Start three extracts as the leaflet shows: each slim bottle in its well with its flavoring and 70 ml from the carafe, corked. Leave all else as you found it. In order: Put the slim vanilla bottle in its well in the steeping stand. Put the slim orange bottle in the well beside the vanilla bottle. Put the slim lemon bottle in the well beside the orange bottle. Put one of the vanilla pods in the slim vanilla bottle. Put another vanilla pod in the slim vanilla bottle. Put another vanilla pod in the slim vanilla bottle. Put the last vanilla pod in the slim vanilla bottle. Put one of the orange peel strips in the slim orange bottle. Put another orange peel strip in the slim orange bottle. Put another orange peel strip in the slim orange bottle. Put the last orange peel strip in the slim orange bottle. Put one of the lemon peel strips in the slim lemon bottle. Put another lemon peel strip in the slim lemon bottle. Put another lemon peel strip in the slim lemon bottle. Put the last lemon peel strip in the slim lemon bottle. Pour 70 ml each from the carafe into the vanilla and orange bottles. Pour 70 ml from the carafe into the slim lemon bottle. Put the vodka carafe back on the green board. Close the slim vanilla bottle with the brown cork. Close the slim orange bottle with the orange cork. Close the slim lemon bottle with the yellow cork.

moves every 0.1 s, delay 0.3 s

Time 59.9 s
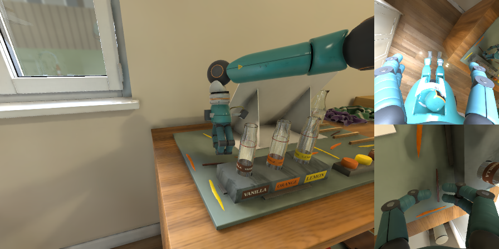C521 R525565348502597476509476403018t500482630i512517631m488517631e587492327 L444466288500600500570500572126t500575645i512426647m488426647e419433222 E454521

R500507498
hold
hold
hold
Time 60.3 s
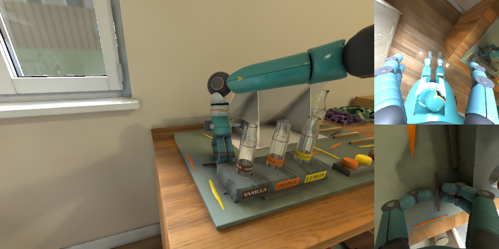C521 R525570347502597476509476403018t500482629i512517631m488517631e587494327 L444466288500600500570500572126t500575645i512426647m488426647e419433222 E454521

R500504499
R500505499t500504500i500495500m500496500
Rt500505501m500495500
Ri500495500m500495500
R501504497t500504501i500495500m500495500
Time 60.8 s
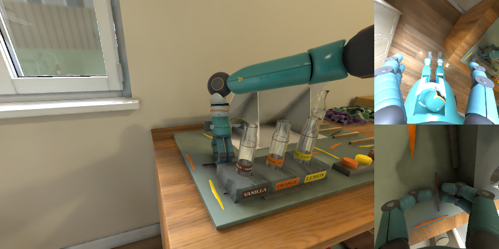C521 R525570347502597477509477403017t500483629i512517631m488517631e588494327 L444466288500600500570500572126t500575645i512426647m488426647e419433222 E454521

R501504496498500500500t500504500i500495500m500495500
R501504497t500504500i500495500m500495500
Rt500504500i500495500m500495500
Rt500504500i500496500m500495500
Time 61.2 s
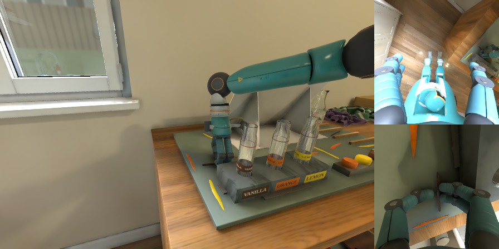C521 R525571347502597478509478403005t500488630i512510631m488510631e588494327 L444466288500600500570500572126t500575645i512426647m488426647e419433223 E454521

Rt500500499i500499499m500499499
Rt500502498i500498498m500498498
R501503498
R501500499t500503499i500498499m500497499
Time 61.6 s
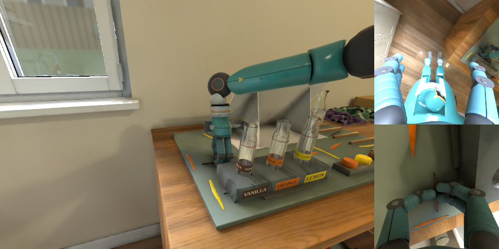C521 R525571347502597477509477403000t500489629i512507631m488507631e588494327 L444466288500600500570500572126t500575645i512426647m488426647e419433223 E454521

R501496500
R500491502
R500487503t500504498i500497499
R500491502
hold
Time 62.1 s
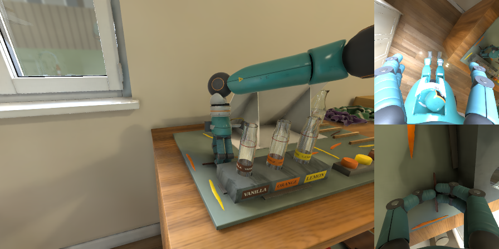C521 R525570347502597476509476403000t500490629i512506630m488506631e588493327 L444466288500600500570500572126t500575645i512426647m488426647e419433222 E454521

hold
R500497500500502500500
R500493501500505501500
R500488502500509501500
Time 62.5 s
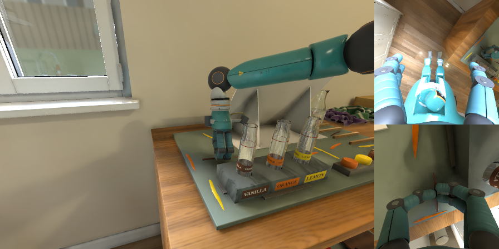C521 R525567348502597476509476403000t500490629i512506631m488506631e588492327 L444466288500600500570500572126t500575645i512426647m488426647e419433222 E454521

R500483503501512502500
R500479503500515503500
R500476502500518503500
R500475501499519502500
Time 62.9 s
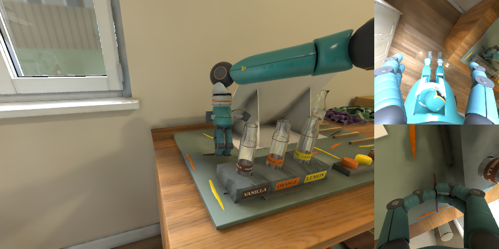C521 R525561348497597477497477403000t500490629i512506631m488507631e590489327 L444466288500600500570500572126t500575645i512426647m488426647e419433222 E454521

R500477500498518503500
R500478499497518503500
R500478497497519503500
R500479497497519503500
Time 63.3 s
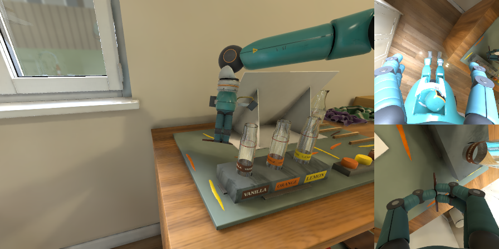C521 R525551349487597478472475407000t500490629i512506631m488507631e596481325 L444466288500600500570500572126t500575645i512426647m488426647e419433222 E454521

R500480496496518503500
R500481495496518503500
R500482495495518503500
R500483495495518504500
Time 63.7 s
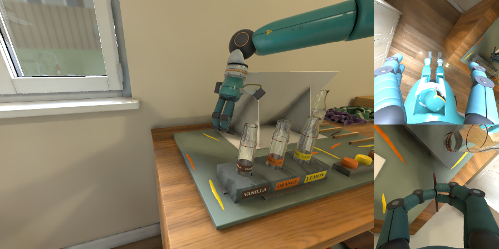C521 R524542348476595479448469420000t500490629i512506631m488507631e601472322 L444466288500600500570500572126t500575645i512426647m488426647e419433222 E454521

R501484494495517504500
R501484494494517504500
R500484494493518504500
R501486493493517504500
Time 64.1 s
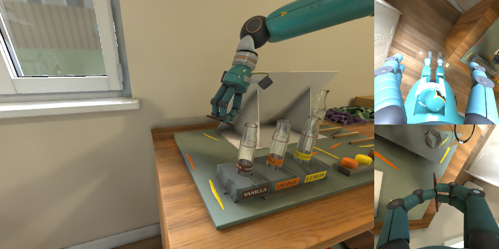C521 R524534345466592481431461439000t500490629i512506631m488507631e605460318 L444466288500600500570500572126t500575645i512426647m488426647e419433222 E454521

R501487493493517504500e491459486
R501487494493517504500e494467486
R501486495493517505500e496474486
R502487494492517505500
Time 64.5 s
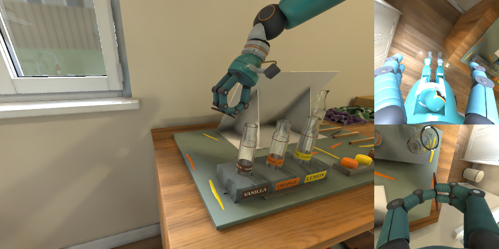C521 R524527343455588482420452463000t500490629i512506631m488507631e602441312 L444466288500600500570500572126t500575645i512426647m488426647e419433222 E454521

R502489494492516505500m500496498
R502489494492516506500
R502490494492515505500
R501494497494509503500
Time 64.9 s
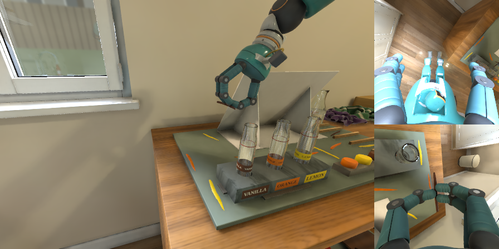C521 R525521341445582486418444490000t500490629i512506631m488506631e601431306 L444466288500600500570500572126t500575645i512426647m488426647e419433223 E454521

hold
hold
R501496497496506503500
R502492495493513505500
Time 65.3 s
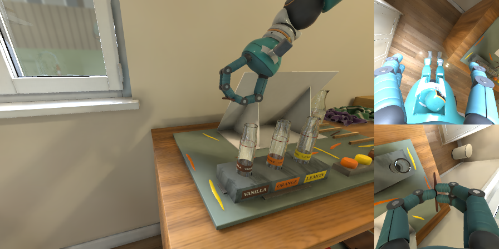C521 R526517339439578488421439506000t500490629i512506631m488506631e603427303 L445464287500600500569500572126t500575645i512426647m488426647e421432222 E454521

R502491494491515506500
R502491494490515506500
R502492495489514506500
R502493495489514507500
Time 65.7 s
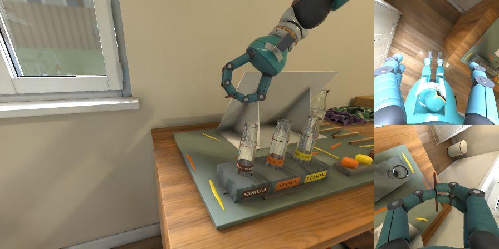C521 R526516338432573491427436524000t500490629i512506631m488506631e604426299 L444465288500600500570500572126t500575645i512426647m488426647e419433222 E454521

R503494495489514507500
R503494495489513507500
R503494495489513507500
R502495495488513507500
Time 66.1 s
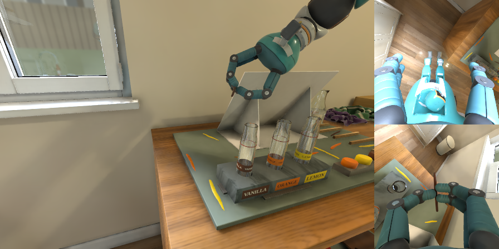C521 R527513335424565496442435549000t500490629i512506631m488506631e606425295 L444466288500600500570500572126t500575645i512426647m488426647e419433222 E454521

R502496495488513508500
R503497495488512508500
R503497495488511508500e508504494
R503498495487511508500e508505495
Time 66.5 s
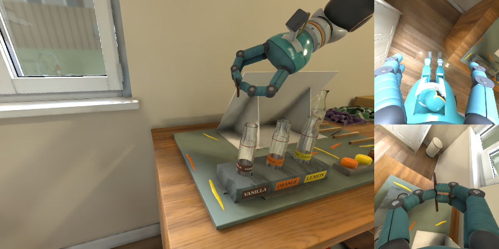C521 R528510333417555502461440570000t500490629i512506631m488506631e609425291 L444466288500600500570500572126t500575645i512426647m488426647e419433222 E454521

R503499495487511508500
R503500495487510508500
R502501495486510509500
R502502495486510509500
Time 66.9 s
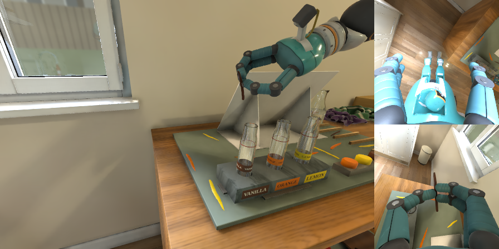C521 R529509331411545507482451585000t500490629i512506631m488506631e612427289 L444466288500600500570500572126t500575645i512426647m488426647e419433222 E454521

R503503495486509509500
R503503494486508509500
R502504495485508509500
R502505495485507509500
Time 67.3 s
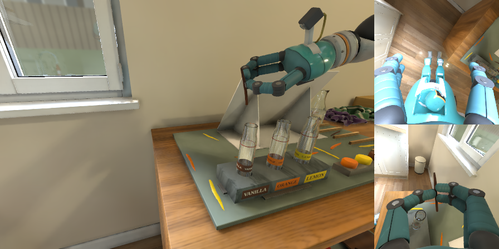C521 R530510329407535512501469595000t500490629i512506631m488506631e613429290 L444466288500600500570500572126t500575645i512426647m488426647e419433222 E454521

R502506495487506508500
R502505495489505507500
R501504497492503506500
R501502498495502504500
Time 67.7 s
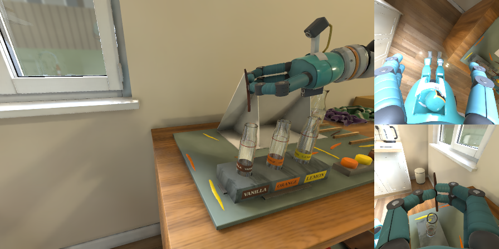C521 R531512327405525516514490599000t500490629i512506631m488506631e613432293 L444466288500600500570500572126t500575645i512426647m488426647e419433222 E454521

hold
R500500500499500500500
hold
hold
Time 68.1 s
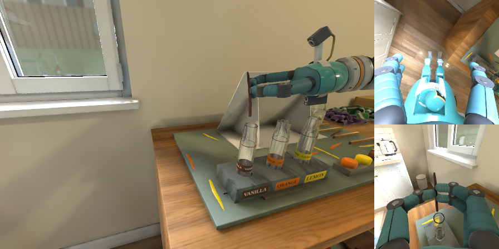C521 R531513325404520518518500598000t500490629i512506631m488506631e613434295 L444466288500600500570500572126t500575645i512426647m488426647e419433222 E454521

R501503500
R502506501
R503511501
R503515502
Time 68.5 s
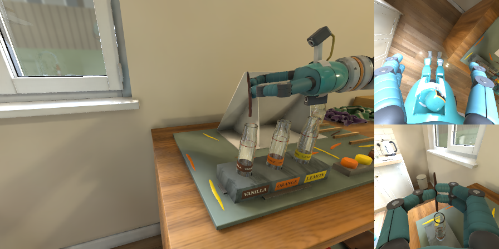C521 R531513326404521517518500598000t500490629i512506631m488506631e613434295 L444466288500600500570500572126t500575645i512426647m488426647e419433222 E454521

R503518502
R502518501
R501514500
R501510499t500503498i500498499m500498498
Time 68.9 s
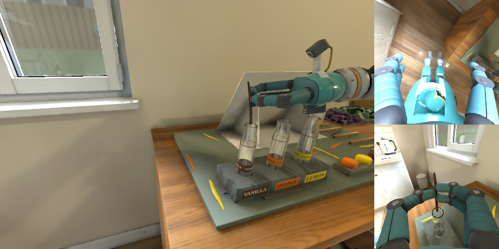C521 R533519326404521517518500598000t500490629i512506631m488506631e613438300 L444466288500600500570500572126t500575645i512426647m488426647e419433222 E454521

Rt500501500i500499500m500499500
Rt500499500i500501500m500501500
R500500500t500498500i500502500m500502500
Rt500496500i500504500m500504500
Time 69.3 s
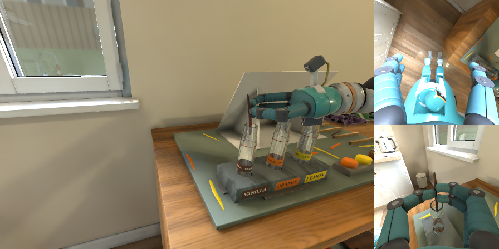C521 R533524326404521517518500598000t500490629i512506631m488506631e612442303 L444466288500600500570500572126t500575645i512426647m488426647e419433222 E454521

Rt500492500i500510500m500510500
Rt500494500
hold
hold
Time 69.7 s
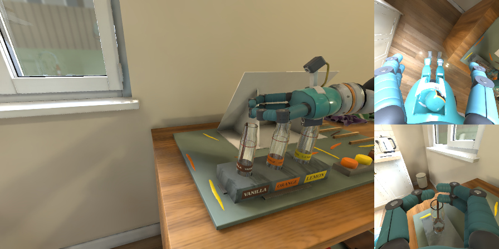C521 R533524326404521517518500598008t500486630i512510631m488511631e612442303 L444466288500600500570500572126t500575645i512426647m488426647e419433222 E454521

hold
hold
hold
R501496500t500497500i500504500m500503500
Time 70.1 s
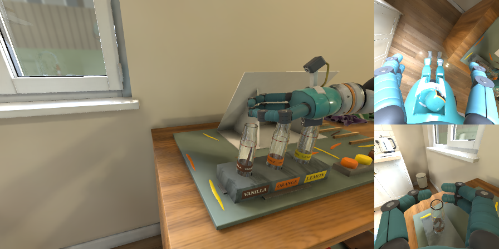C521 R533524326404521517518500598017t500482629i512517631m488517631e612442303 L444466288500600500570500572126t500575645i512426647m488426647e419433222 E454521

R502491500500501500500t500488501i500512500m500512500
R502482499t500483504i500520506m500520506
R502474499t500482511i500523515m500523515e506481477
R500471500t500476515i500525514m500525514
R498471500t500474511i500527508m500527508
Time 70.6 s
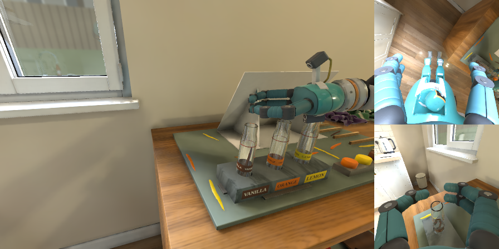C521 R534519326404521518519500598038t500472631i512527633m488527633e613438300 L444466288500600500570500572126t500575645i512426647m488426647e419433222 E454521

R498479500500499500500t500472505i500522503m500522503
R498487500t500479501i500522500m500522500
R499494500t500487500
Rt500492499
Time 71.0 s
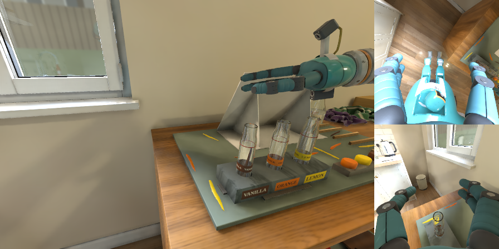C521 R533508326404521518518500598102t500441646i512560647m488560647e614430290 L444466288500600500570500572126t500575645i512426647m488426647e419433222 E454521

hold
hold
hold
B497498504
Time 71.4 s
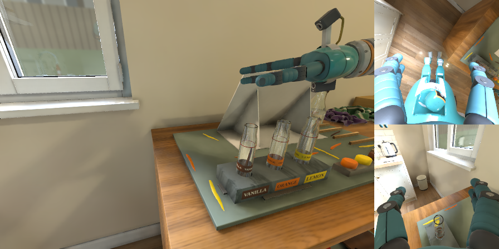C521 R533506326404521518518500598126t500425645i512574646m488574646e614429289 L444466288500600500570500572126t500575645i512426647m488426647e419433222 E454521

B493493511
B488488519
B483483527
B478479534
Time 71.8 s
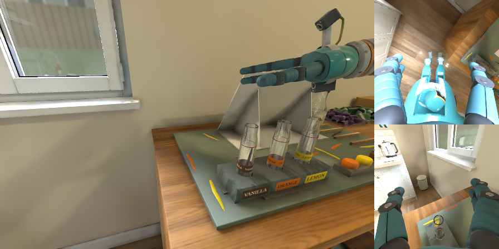C521 R533506326404521517517500599126t500425645i512574646m488574646e615429290 L444466287500600500569500572126t500575645i512426647m488426647e421433221 E454521

B474475540
B471471545
B468468551
B465465555
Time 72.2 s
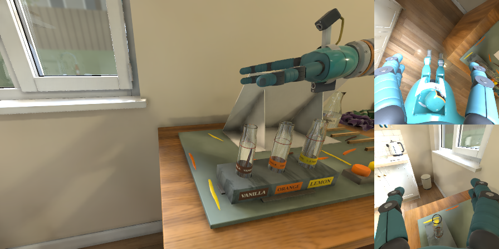C521 R532507324403521515515500599126t500425645i512574646m488574646e614430290 L444467284500600500568500574126t500575645i512426647m488426647e422434217 E454521

B463463558
B462461561
B462461561
R500500501 B462461561
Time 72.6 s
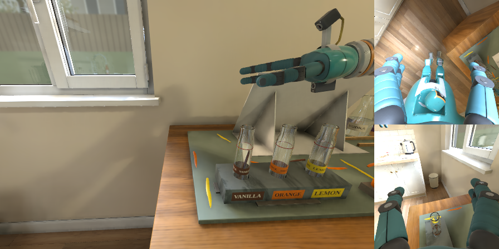C521 R534506327403521512512500599126t500425645i512574646m488574646e617429295 L447466284500600500565500576126t500575645i512426647m488426647e427433217 E454521

B463462560
B463462559
B465465556
B468467552
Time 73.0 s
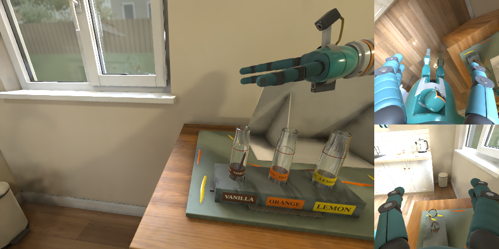C521 R534507327403521512512500599126t500425645i512574646m488574646e617430295 L447467284500600500565500576126t500575645i512426647m488426647e427434216 E454521

B470470548
B474474541
B478478535
B482483528
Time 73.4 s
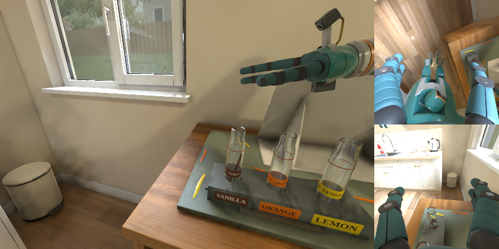C521 R534505326403521513514500599126t500425645i512574646m488574646e616428293 L446465284500600500566500575126t500575645i512426647m488426647e425432217 E454521

B486488521
B491492514
hold
hold
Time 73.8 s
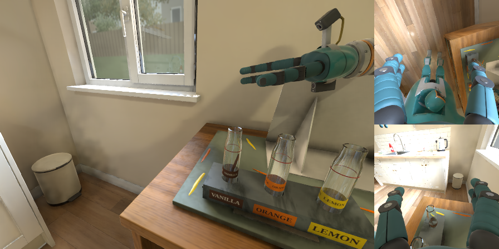C521 R534506327403521516516500599126t500425645i512574646m488574646e615429292 L445465287500600500568500573126t500575645i512426647m488426647e422433221 E454521

hold
hold
hold
hold
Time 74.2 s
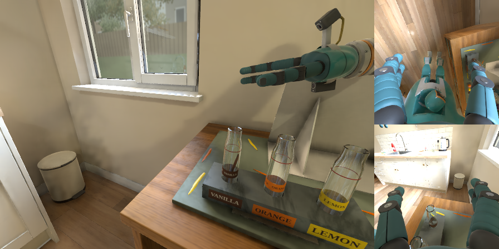C520 R533505326404521516517500599126t500425645i512574646m488574646e614428290 L444464287500600500569500573126t500575645i512426647m488426647e421432221 E454521

hold
hold
R503498503500500499500
R508495508501500497500
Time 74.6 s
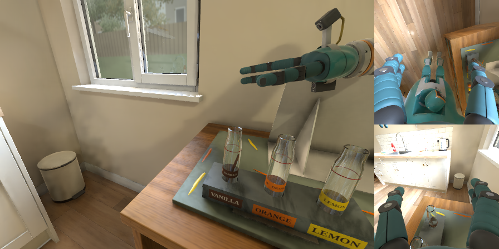C520 R533505326404521516517500599126t500425645i512574646m488574646e614428290 L444464287500600500569500573126t500575645i512426647m488426647e421432221 E454521

R516491515501499495500
R523487522502499493500
R529485529502499491500
R532484532502498491500
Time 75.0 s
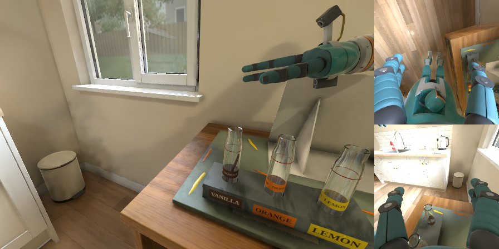C520 R537503330404524516516498599126t500425645i512574646m488574646e614425288 L444464287500600500569500573126t500575645i512426647m488426647e421432221 E454521

R534484534503497490500
R535485534503497489500
R535487534503497489500
R536490534503497489500
